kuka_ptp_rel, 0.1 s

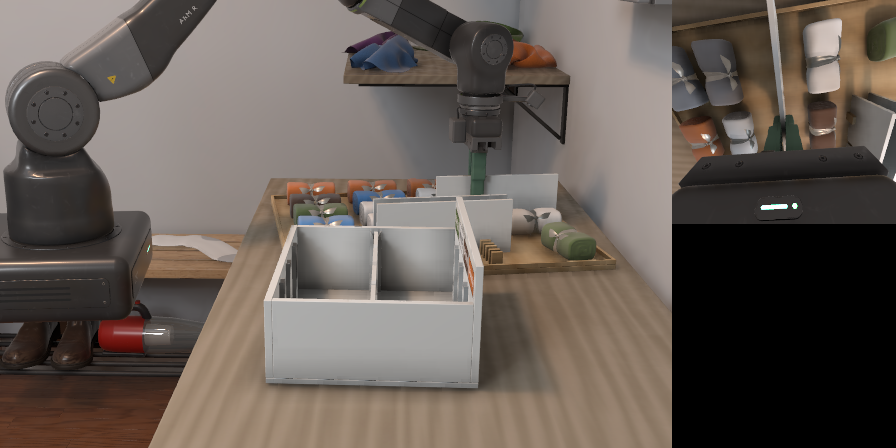R joints -17 58 58 0 64 17, 689 130 67, 0 0 -100, 1 -100 0, 4. Torso joints 425. Base. Camera 363 -1267 419, 7 96 -28, 100 -7 0

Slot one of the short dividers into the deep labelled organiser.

PTP_REL {A1 0.02, A2 -0.14, A3 -0.09, A4 0.00, A5 0.22, A6 -0.02}
GRIP(0.5)
